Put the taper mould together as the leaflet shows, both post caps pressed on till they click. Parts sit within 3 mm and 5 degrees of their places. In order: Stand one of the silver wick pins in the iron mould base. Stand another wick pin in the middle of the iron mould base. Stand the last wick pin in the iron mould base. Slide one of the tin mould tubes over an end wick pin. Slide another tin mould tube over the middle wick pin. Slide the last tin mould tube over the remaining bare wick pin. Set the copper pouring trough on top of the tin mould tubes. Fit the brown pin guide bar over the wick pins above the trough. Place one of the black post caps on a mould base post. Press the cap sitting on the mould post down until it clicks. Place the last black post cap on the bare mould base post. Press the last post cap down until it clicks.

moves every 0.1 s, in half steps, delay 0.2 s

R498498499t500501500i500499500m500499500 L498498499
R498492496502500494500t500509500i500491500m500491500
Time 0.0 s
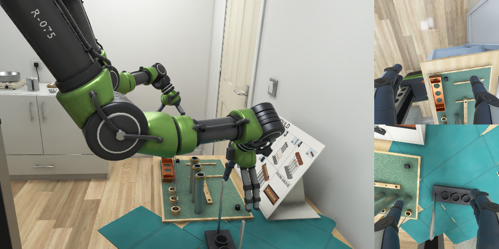C519 R541606419501600502535502406126t500425646i512574647m488574647e469541362 L485606559501600501599499488126t500575645i512426647m488426647e428545483

R501480493504502485500t500512500i500488500m500488500
R503466490508502471500t500511500i500489500m500489500
R506450487512504459500t500510499i500490499m500490499
R507436482515504446500t500511500i500489500m500489500
R509422479518506435500t500511500i500489500m500489500 L498496496
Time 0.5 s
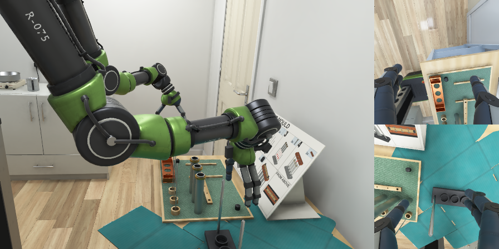C519 R542601418513599505534500406104t500439646i512560647m488560647e463544359 L485606559501600501599499488126t500575645i512426647m488426647e428545483

R510414477522506428500t500512500i500488500m500488500
R510410477523506423500t500511500i500489500m500489500
R511408476521506422500t500511500i500489500m500489500
R513408477522508421500t500511500i500488500m500488500
R513410477522508421500t500512500i500488500m500488500
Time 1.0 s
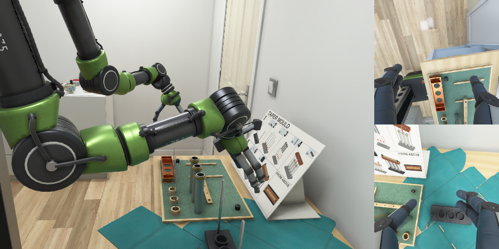C519 R545585414556581516530498405071t500455646i512543647m488543647e443551349 L485606559501600501599499488126t500575645i512426647m488426647e428545483

R515410478522506421500t500512500i500488500m500488500
R515412478522506421500t500512500i500488500m500488500
R516414477522506421500t500513500i500488500m500488500
R515420478522508428500t500513500i500487500m500487500
R515430478518508435500t500505499i500496499m500496499
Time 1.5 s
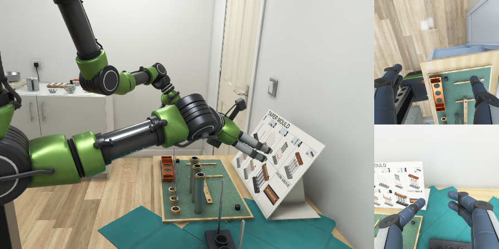C519 R549567411590539522525498403036t500473646i512526647m488526647e428552341 L485606559501600501599499488126t500575645i512426647m488426647e428545483

R513444480515508446500t500514495i500489497m500489497
R509458482511506457500t500504499i500497499m500497499
R507472485508506471500t500512496i500490497m500490497
Rt500497502i500500501m500500501
Rt500504499i500497499m500497499 L497498498
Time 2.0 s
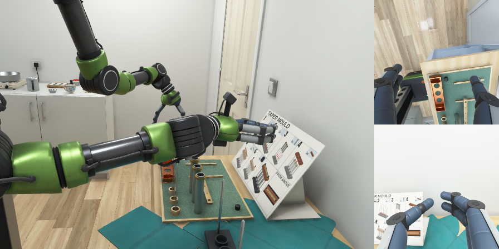C519 R552555408598503520520499402012t500486643i512515645m488515645e424552339 L485606559501600501599499488126t500575645i512426647m488426647e428545483

Rt500495503i500504502m500504502
Rt500496502i500502502m500502502
hold
hold
hold
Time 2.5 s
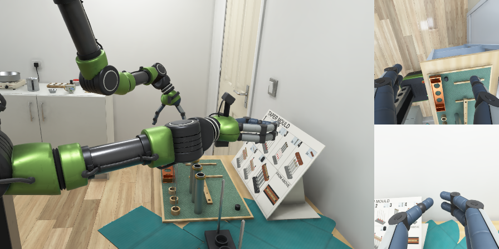C519 R552554408598500519519499402015t500484645i512516647m488516647e424552339 L485606559501600501599499488126t500575645i512426647m488426647e428545483

hold
R497496498
hold
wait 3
B497502500
B490507500
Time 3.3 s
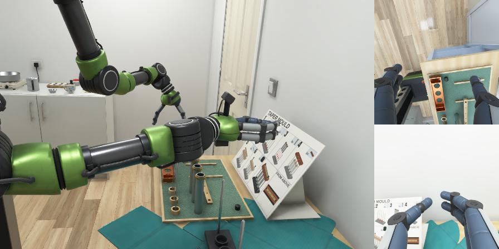C519 R552554408598500519519499402016t500483646i512516647m488516647e424552339 L485606559501600501599499488126t500575645i512426647m488426647e428545483

B481514500
B471521500
B462527500
B455531500
B451534500
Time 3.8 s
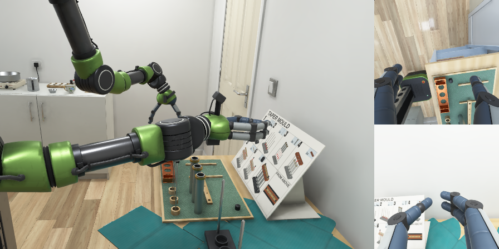C519 R542554412598500519519499402016t500483646i512516647m488516647e410551345 L475606563500600501599500488126t500575645i512426647m488426647e414545489

R498500499 B448537500
B447538500
B448537499
B451535499
B455532500
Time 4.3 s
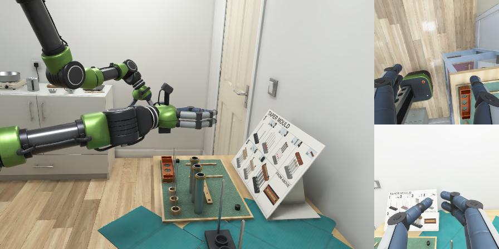C519 R511554428598500519519499402016t500483646i512516647m488516647e380552360 L444606578501600501599499488126t500575645i512426647m488426647e384545504

B461527501
B469522500
B478516500
B488509500
hold
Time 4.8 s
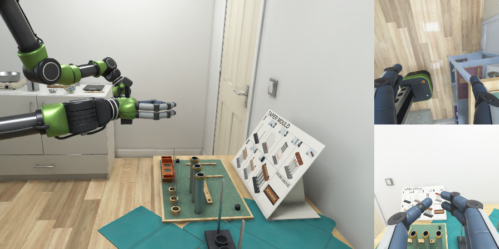C519 R487554439598499519519499402016t500483646i512516647m488516647e359552371 L420606590501600501599499488126t500575645i512426647m488426647e363545515

hold
hold
hold
hold
hold
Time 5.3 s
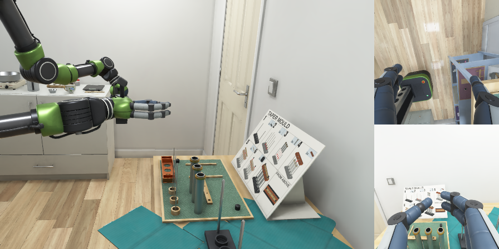C519 R487555439598500519519499402016t500483646i512516647m488516647e358552371 L420606590501600501599500488126t500575645i512426647m488426647e362545515

hold
hold
hold
R501500496
R497504498 L498502499
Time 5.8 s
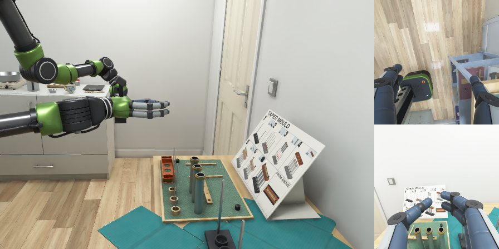C519 R485554440598500519519499402016t500483646i512516647m488516647e358552371 L419606591501600501599499488126t500575645i512426647m488426647e362545515

R496510499e500512500 L496510499e500512500
R496522499e500526500 L496522499e500526500
R497536498e502540501 L497536498e500540500
R500548497e502550501 L500548497e500548500
R500560497e502554501 L500558497e502554501
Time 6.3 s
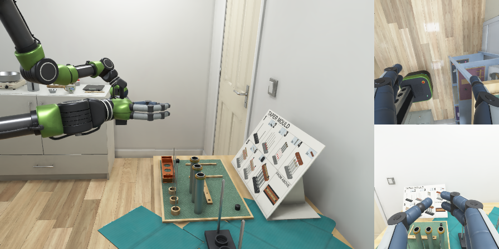C519 R485556440598500519519499402016t500483646i512516647m488516647e358554371 L419608591501600501599499488126t500575645i512426647m488426647e362548515

R500568497e502556501 L500566497e502556501
R498564496e502558501 L498562499e502556501
R497560498e500558500 L497558498e500558500
R497556498e500558500 L497556498e500558500
R497558498e502558501 L498556496e500558500
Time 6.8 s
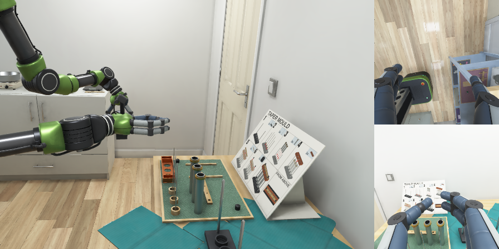C519 R486568440598500519519499402016t500483646i512516647m488516647e358565371 L419620591501600501599499488126t500575645i512426647m488426647e362558515

R498558496e502558501 L500558497e502558501
R500556497e502558501 L500556497e502558501
R500556497e502558501 L498556499e502558501
R498554499e502558501 L498552499e500558500
R497556498e502558501 L498554499e500558500
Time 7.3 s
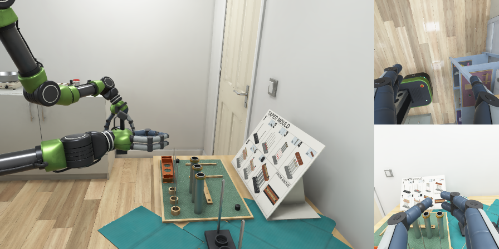C519 R486580440598500519519499402016t500483646i512516647m488516647e358577371 L419632590501600501599499488126t500575645i512426647m488426647e362570515

R497558498e500558500 L498556499e500558500
R498560496e502558501 L497558498e500558500
R500556497e502558501 L500554497e500558500
R500558497e502558501 L500556497e500558500
R498556499e502558501 L500554497e500558500
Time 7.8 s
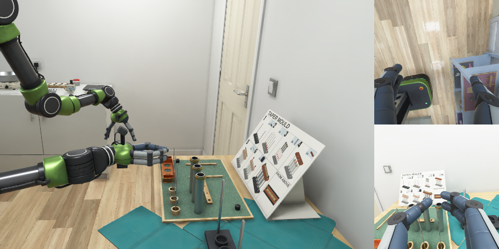C519 R485591440598500519519499402016t500483646i512516647m488516647e358588371 L419643591501600501599499488126t500575645i512426647m488426647e362581515

R498556499e500558500 L498556499e500558500
R497554498e500558500 L498554499e500558500
R497554498e500558500 L498554499e500558500
R498556496e500558500 L498554499e500558500
R500554497e502558501 L498552499e500558500
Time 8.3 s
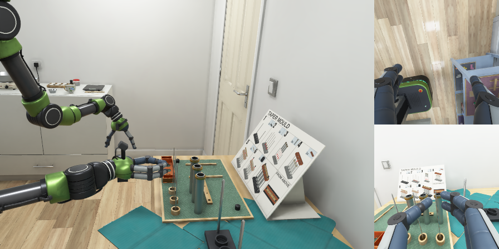C519 R485603440598500519519499402016t500483646i512516647m488516647e358599371 L419654590501600501599499488126t500575645i512426647m488426647e362593515

R500548497e502558501 L498546499e500558500
R498538499e502550501 L498536499e500550500
R498524499e500536500 L500524497e500536500
hold
hold
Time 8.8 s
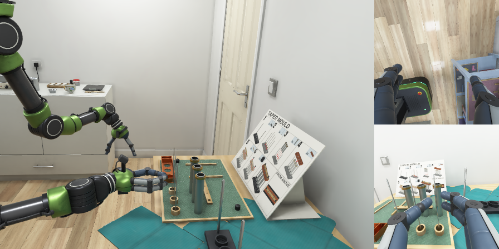C519 R486612440598500519519499402016t500483646i512516647m488516647e358610371 L419664591501600501599499488126t500575645i512426647m488426647e362603515

L497502498
hold
hold
hold
R512502502
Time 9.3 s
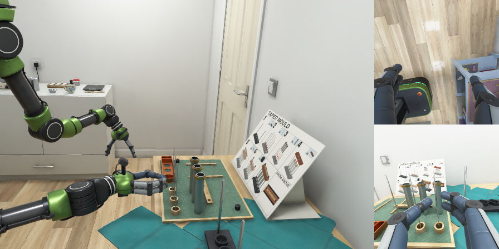C519 R485613440598500519519499402016t500483646i512516647m488516647e358611371 L419665590501600501599499488126t500575645i512426647m488426647e362604515

R526502506
R539502508
R545504510
R542502508500498500500
R535502507
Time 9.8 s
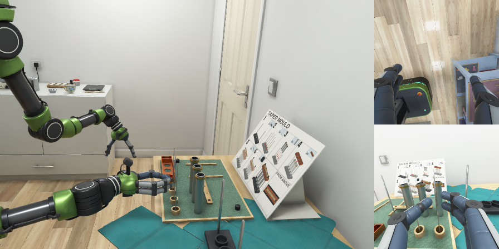C519 R492614441598500519519499402016t500483646i512516647m488516647e362611374 L419665590501600501599499488126t500575645i512426647m488426647e362604515

R523498503
hold
hold
hold
hold
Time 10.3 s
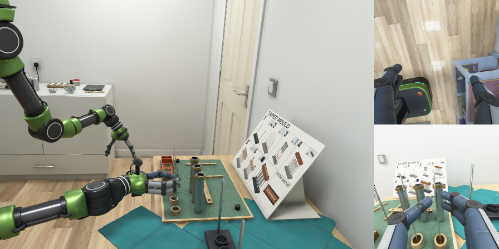C519 R496614442598500520520499402016t500483646i512516647m488516647e367611376 L419665590501600501599499488126t500575645i512426647m488426647e362604515

Rt500505500i500494500m500494500
hold
Rt500505500i500494500m500494500
Rt500505500i500493499m500493499
Rt500505500i500494500m500494500
Rt500505500i500495500m500495500
Rt500502499i500498499m500498499
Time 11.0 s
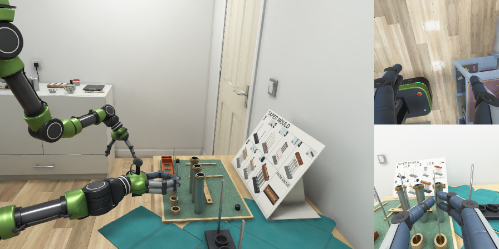C519 R496614442598500520520499402001t500490646i512508647m488508647e367611376 L419665590501600501599499488126t500575645i512426647m488426647e362604515

Rt500504498i500497498m500497498
hold
hold
Ri500498499
hold
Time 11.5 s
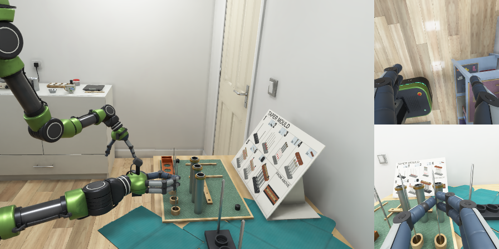C519 R496614442598500520520499402000t500490646i512507647m488507647e367611376 L419665590501600501599499488126t500575645i512426647m488426647e362604515

hold
R497484498
R499466494
R505450481500502500500
R514446463500504500500
R527458434502508501500
R537474409502510501500
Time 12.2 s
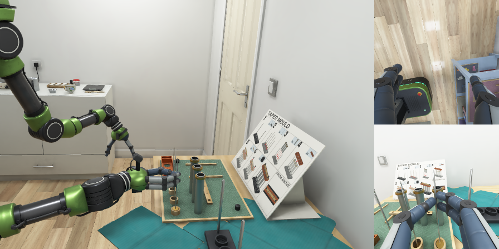C519 R497607439598500519519499402000t500490646i512508647m488507647e367611376 L419665590501600501599499488126t500575645i512426647m488426647e362604515

R543488394502512501500
R547494386500512500500
R548498382501514498500
R548498382501514498500
R548500382500514500500
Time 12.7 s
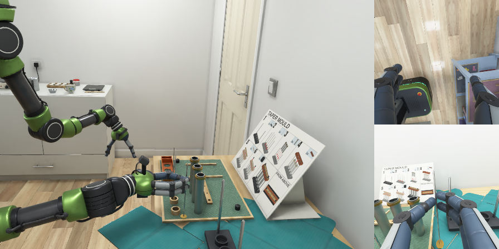C519 R505605421599500512512499401000t500490646i512508647m488507647e368611375 L419665590501600501599499488126t500575645i512426647m488426647e362604515

R548500382500514500500
R549500381500514500500
R549500383500514500500
R555502396502512501500
R564502413502510501500
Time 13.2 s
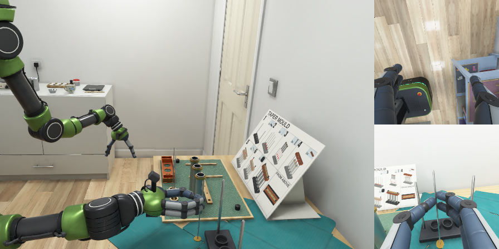C519 R514605398600500504504500400000t500490646i512508647m488507647e373611375 L419665590501600501599499488126t500575645i512426647m488426647e362604515

R571506439
R574508462
R566510478500504500500
R552508490
R532504495
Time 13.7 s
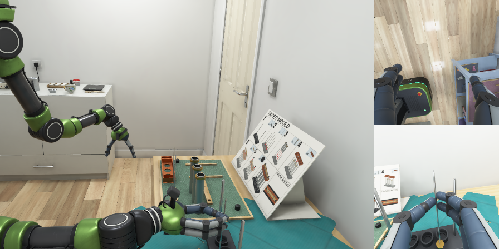C519 R528607386600500499499500400000t500490646i512508647m488507647e385609373 L419665590501600501599499488126t500575645i512426647m488426647e362604515

R517500498
R506500499
hold
hold
hold
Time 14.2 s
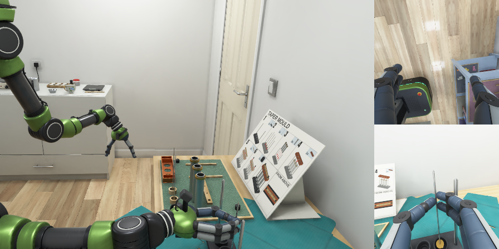C519 R532607385600501498498500400000t500490646i512508647m488507647e389608373 L419665590501600501599499488126t500575645i512426647m488426647e362604515

R500506497
R501514496501498498500
R499522494
R499524494
R498518496500500500500
R500510497
R498504499
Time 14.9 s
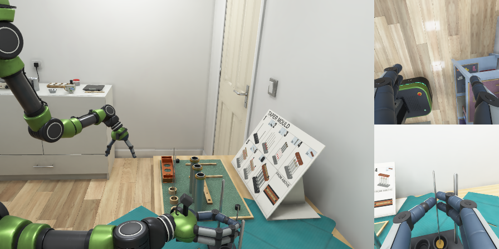C519 R532611385600500499499500400000t500490646i512508647m488507647e390607373 L419665590501600501599499488126t500575645i512426647m488426647e362604515

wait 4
Rt500501499i500498499m500499499
Rt500501500i500499500m500499500
Rt500498500i500502500m500502500
Rt500497500i500503500m500503500
Rt500496500i500505500m500504500
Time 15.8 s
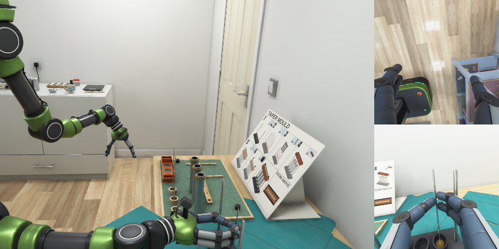C519 R532612385600500499499500400001t500489646i512508647m488508647e390607373 L419665590501600501599499488126t500575645i512426647m488426647e362604515

Rt500494500i500507500m500507500
Rt500496500
hold
hold
hold
